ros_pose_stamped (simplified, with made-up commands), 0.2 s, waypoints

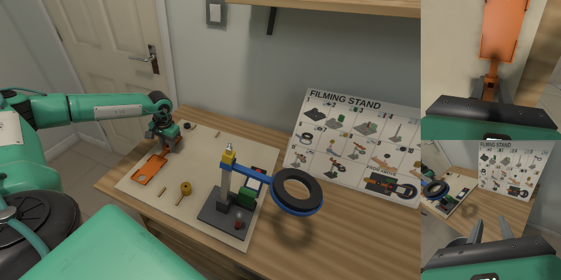R 441 -289 274, 55 55 -62, 71 -71 0, 36. L 504 517 27, 0 0 -100, -12 99 0, 30. Base. Head 34 42. Camera 122 47 600, 61 42 -68, 56 -83 0
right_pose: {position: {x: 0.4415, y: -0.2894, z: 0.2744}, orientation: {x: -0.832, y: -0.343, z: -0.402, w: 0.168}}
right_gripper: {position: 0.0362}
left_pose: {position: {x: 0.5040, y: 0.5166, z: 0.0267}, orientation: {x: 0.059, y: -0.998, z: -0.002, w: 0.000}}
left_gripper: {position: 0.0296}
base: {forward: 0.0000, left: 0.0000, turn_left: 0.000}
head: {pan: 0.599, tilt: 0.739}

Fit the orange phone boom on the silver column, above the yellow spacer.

right_pose: {position: {x: 0.4415, y: -0.2900, z: 0.2741}, orientation: {x: -0.832, y: -0.343, z: -0.402, w: 0.168}}
left_pose: {position: {x: 0.5009, y: 0.5141, z: 0.0488}, orientation: {x: 0.059, y: -0.998, z: 0.002, w: -0.003}}
left_gripper: {position: 0.0000}
base: {forward: -0.0005, left: 0.0003, turn_left: 0.000}
head: {pan: 0.602, tilt: 0.740}
